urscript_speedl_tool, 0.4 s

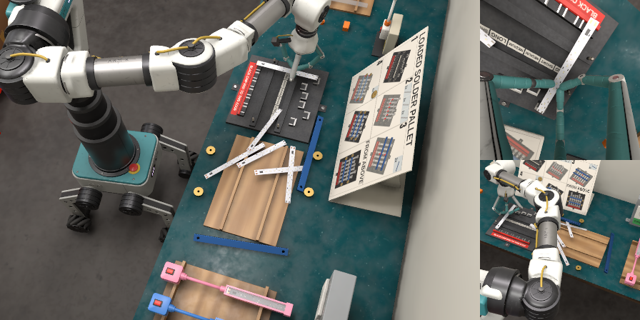R 118 1240 930, -10 99 3, 32 0 95, 6, tips 0 -17 167, 5 3 167, -5 3 167. Base. Camera 1253, -3 89 46, 100 4 0

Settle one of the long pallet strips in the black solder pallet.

speedl(in_tool([0.000, -0.001, 0.001, 0.00, 0.00, 0.00]), a=5)
rq_move(255)
set_thumb([0.000, 0.000, 0.000])
set_index([0.000, 0.000, 0.000])
set_middle([0.000, 0.000, 0.000])
set_base([0.000, 0.000, 0.000])
